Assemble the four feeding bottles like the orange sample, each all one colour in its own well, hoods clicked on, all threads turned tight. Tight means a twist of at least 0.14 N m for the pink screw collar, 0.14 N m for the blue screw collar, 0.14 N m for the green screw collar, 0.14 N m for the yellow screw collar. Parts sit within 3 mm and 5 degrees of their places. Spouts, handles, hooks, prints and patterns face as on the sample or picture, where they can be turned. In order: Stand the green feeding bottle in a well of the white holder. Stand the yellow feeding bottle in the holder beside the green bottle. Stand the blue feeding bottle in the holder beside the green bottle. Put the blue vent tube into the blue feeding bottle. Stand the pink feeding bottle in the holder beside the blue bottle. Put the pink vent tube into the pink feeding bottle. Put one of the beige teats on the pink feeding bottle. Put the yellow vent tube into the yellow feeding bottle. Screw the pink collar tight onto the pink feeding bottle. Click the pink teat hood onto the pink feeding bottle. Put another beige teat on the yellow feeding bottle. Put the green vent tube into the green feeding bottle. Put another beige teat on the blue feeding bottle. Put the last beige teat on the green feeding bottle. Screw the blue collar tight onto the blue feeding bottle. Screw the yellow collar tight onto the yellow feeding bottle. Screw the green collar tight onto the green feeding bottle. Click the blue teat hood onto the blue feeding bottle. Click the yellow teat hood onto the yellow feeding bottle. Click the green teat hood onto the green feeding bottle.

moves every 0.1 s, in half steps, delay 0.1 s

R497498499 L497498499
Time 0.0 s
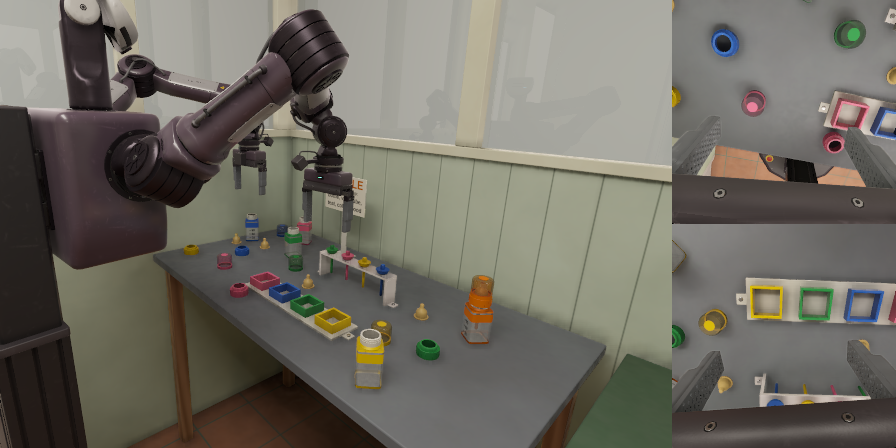C516 R493566478500600500423500564110e485480404 L431564565500600500577500436110e358481544

R497492499 L497494499
R497480499e501482506 L497480499e506484499
R497462499e501464506 L497462499e504466500
R497452499e501454506 L497452497e504458500
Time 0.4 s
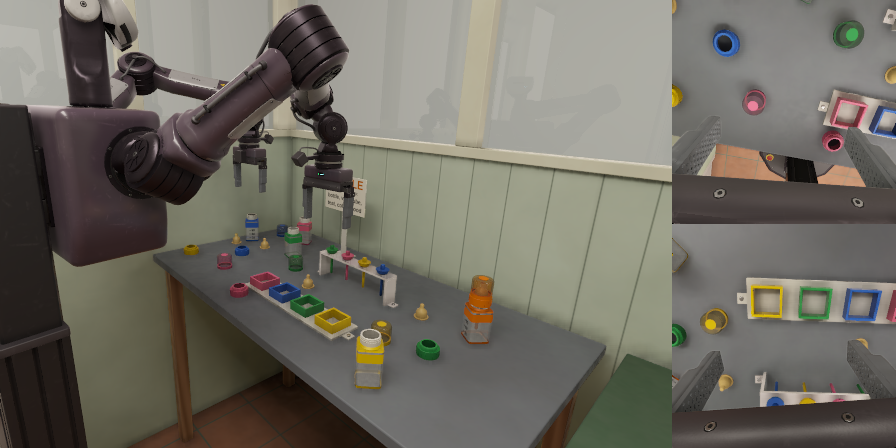C516 R493562478499600500423500564110e485478404 L431561565500600500577500436110e358480544

R497450497e499454507 L495450498e506458499
R497454499e499456507 L496454500e506460499
R497464499e502462508 L497466499e507464501
R497480499e506474508 L497482499e508476503
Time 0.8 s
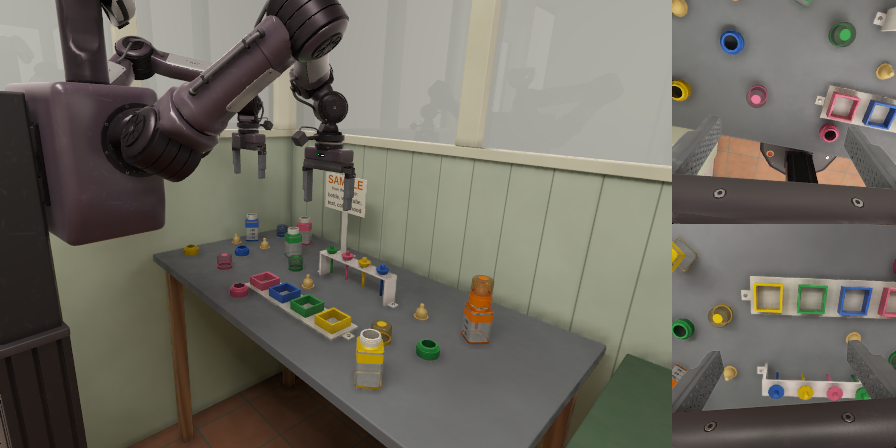C516 R493552478500600500423500564110e484468404 L430551565500600500577500436110e358470543

hold
L497500499
hold
hold
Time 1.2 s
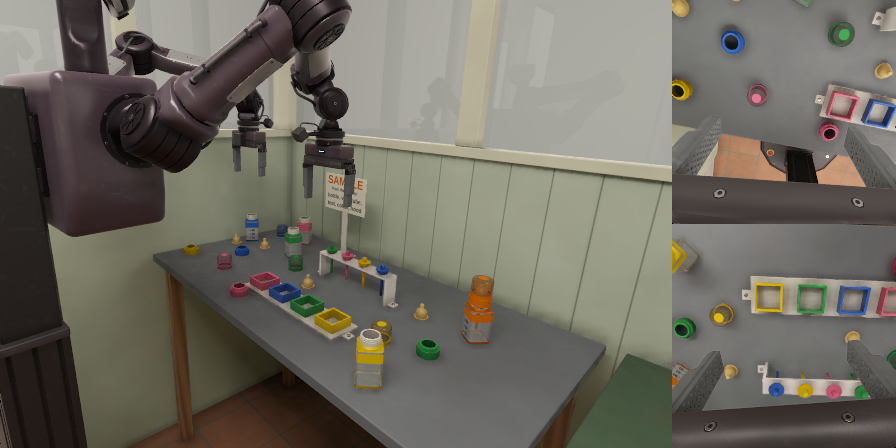C516 R493551478499600500423500564110e485465404 L431550565500600500577500436110e358467544

hold
B503500495
B511500483
B522499467
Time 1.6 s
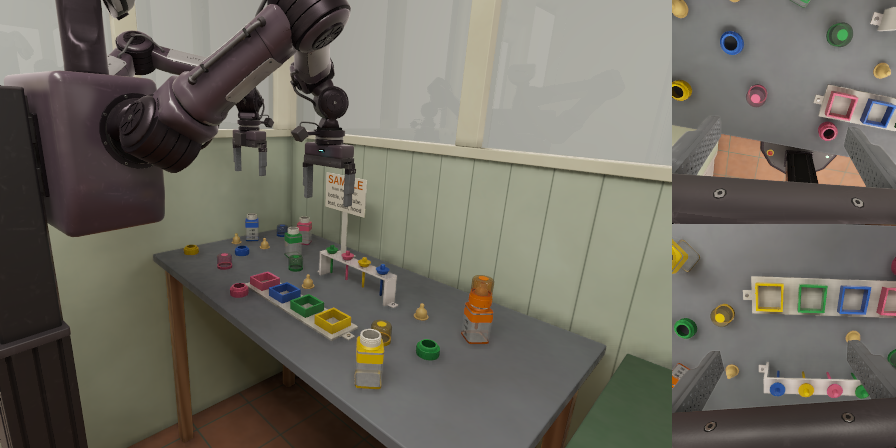C516 R494550477500600500424500565110e485465404 L432549565500600500576500435110e359467544

B531498454
B537497445
B540497440
B541497438
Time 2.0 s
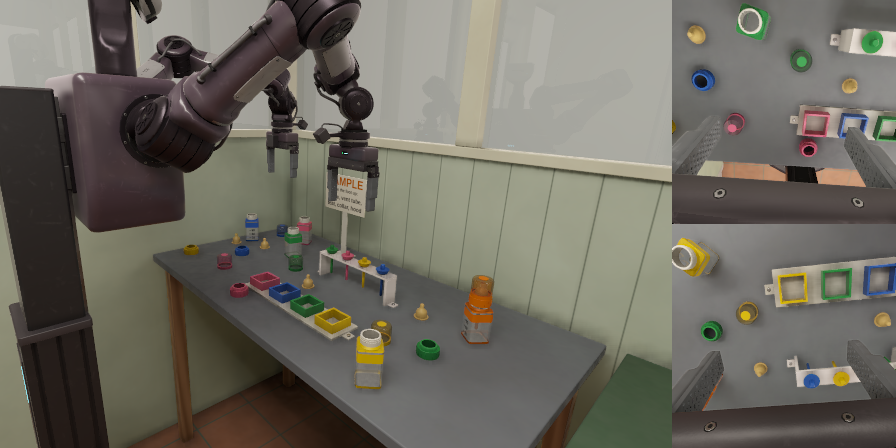C516 R509551469499600500434500576110e489465399 L461550565500600500565500424110e382467554

B538497441
B533498448
B526498459
B518499472
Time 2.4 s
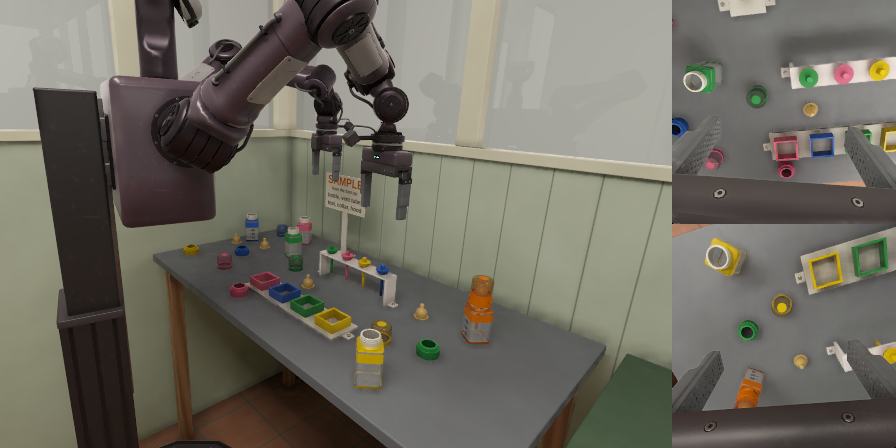C516 R524551456499600500448499586110e492465389 L493550559500600500551500414110e415466562

B508500488
hold
hold
hold
